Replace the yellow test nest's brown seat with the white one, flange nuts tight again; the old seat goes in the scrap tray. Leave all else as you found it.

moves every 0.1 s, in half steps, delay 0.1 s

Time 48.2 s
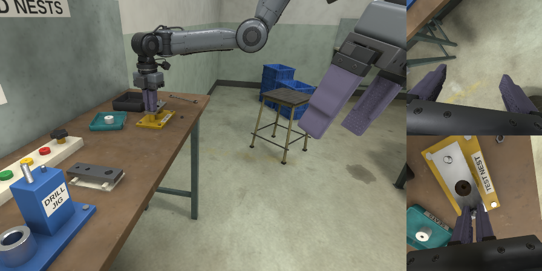C528 R457576448500600500597500476012e540512452 L542531316470595508583521551094e633521331

R500500500500394500500
R500500500500394500500e480486524
R500500500500394500500e493496511
R500500500500394502500e502502502
R500500500500394502500e504502500
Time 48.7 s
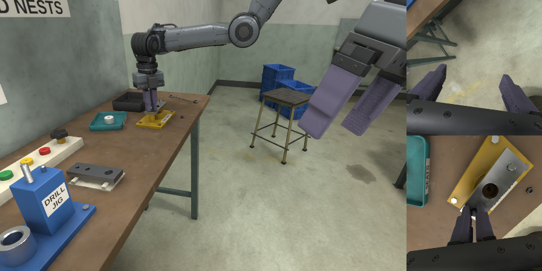C528 R457576448500600500571500570012e536509456 L542531316470595508583521551094e633521331

R500500500500394500500e502500500
R500500500500394500500e498498500
R500500500500402500510e500500500
R500500500500440500500
R500500500500478500500
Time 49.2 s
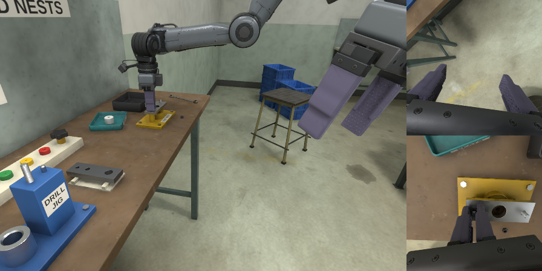C528 R457576448500600500492500600012e536509457 L542531316470595508583521551094e633521331

hold
hold
hold
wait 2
R500500500500546500500
R500500500500594500500
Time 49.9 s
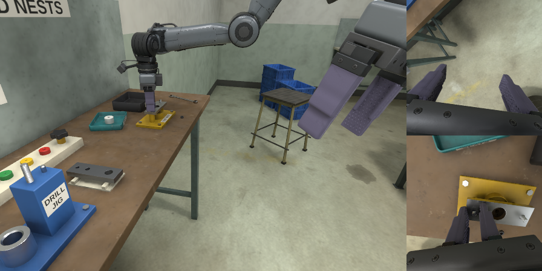C528 R457576449500600500504500600022e536510456 L542531316470595508583522551094e633521331

R502500498500608500500
R502500500500608500500
R500500500500608500500
R500500500502608500500
R500500500502608500500
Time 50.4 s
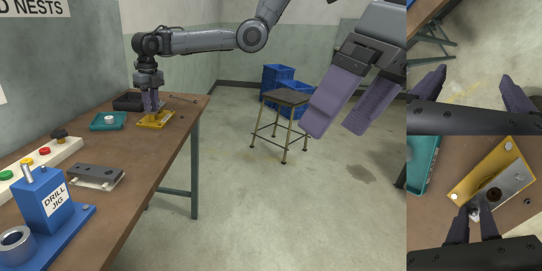C528 R457576448500600500589500546022e543514450 L542531316470595508583521551094e633521331

R500500500500608500500
R500500500500608500500
R500500500502606500500
R500500500502608500500
R500500500500608502500
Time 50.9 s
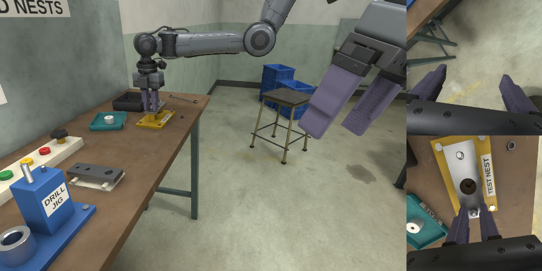C528 R457576448500600500590500456022e547516447 L542531316470595508583521551094e633521331

R500500500500608502500
R498500500500608500500
R498500500500608498500
R500500500500608500500
R500500500502608500500
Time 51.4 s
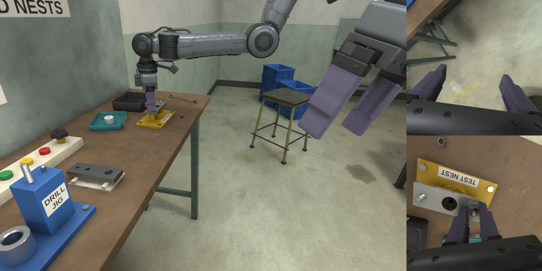C528 R457576448500600500496500400022e548516445 L542531316470595508583522551094e633521331

R500500500502608500500
R498498500500608500500
R500500500500608500500e479492488
R500500500500608500500
R500500500500608500500
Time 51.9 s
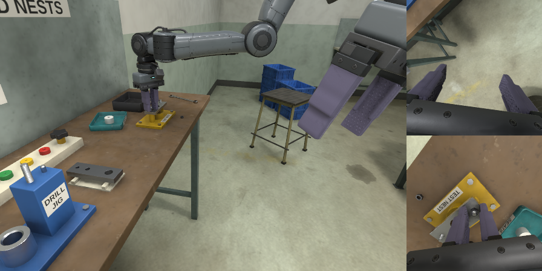C528 R457576448500600500417500445022e543514443 L542531316470595508583521551094e633521331

R500500502500608500500
R500500500500608500500
R500500500500608498500
R500500500500608498500e475484482
R500500500502606500500e489494491
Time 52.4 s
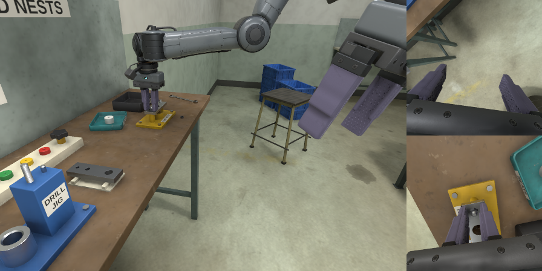C528 R457576448500600499416500554022e536510437 L542531316470595508583522551094e633521331

R502500500502608500500e496496494
R500500500500608500500e498498498
R498500500500598500478e500500500
R500500500500562500500
R500500500500522500500
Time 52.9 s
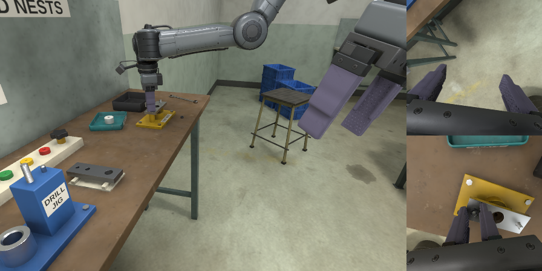C528 R457576448500600500488500599021e535509436 L542531316470595508583521551094e633521331

hold
hold
hold
hold
R500500500500456500500
R500500500500410500500
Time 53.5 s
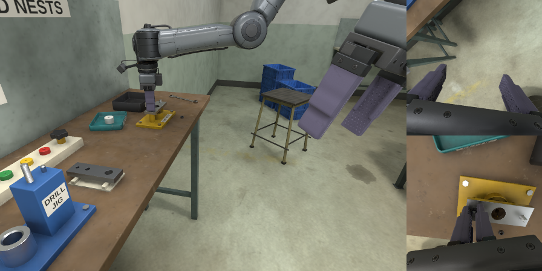C528 R457576448500600500477500597012e536510437 L542531316470595508583522551094e633521331

R500500500500396500500
R500500500500394500500
R500500500500394500500
R500500500500394500500
R500500500500394500500
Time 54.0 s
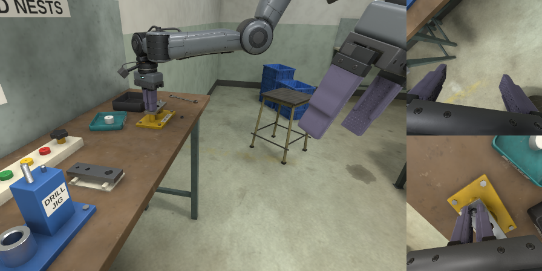C528 R457576448500600500409500542012e543514443 L542531316470595508583521551094e633521331

R500500500500394500500
R500500500500394500500
R500500500500394500500
R500500500500394502500
R500500500500394502500
